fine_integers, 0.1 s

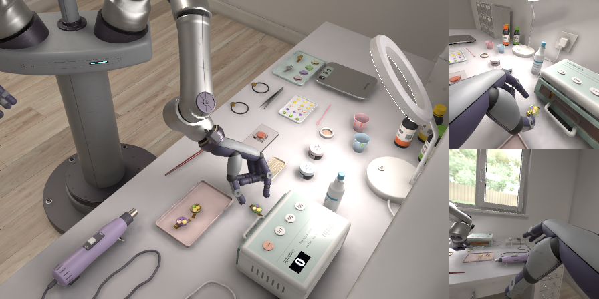R 510 -81 218, 32 66 -68, 85 12 51, 106, tips 16 -12 136, 28 115 137, 5 116 138, -18 116 134. L 683 434 35, 65 13 -75, 30 -95 10, 21, tips 16 -21 137, 25 -81 138, 6 -36 98, -11 -31 88. Camera 1302 221 835, -69 15 -71, 18 98 4
50988,-8054,21833,-16145,-22432,-11798,10560,1640,-1214,13572,2838,11469,13733,550,11575,13786,-1762,11577,13388,68264,43387,3463,-28796,-5044,-10982,2123,1615,-2084,13659,2517,-8112,13828,550,-3601,9829,-1088,-3054,8803

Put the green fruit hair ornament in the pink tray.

50975,-8047,21837,-16138,-22436,-11799,10560,1639,-1213,13573,2838,11469,13733,550,11575,13786,-1762,11577,13388,69377,43471,2266,-28781,-5032,-11018,1800,1715,-2284,13659,2517,-7912,13828,550,-3701,9829,-1088,-3049,8729
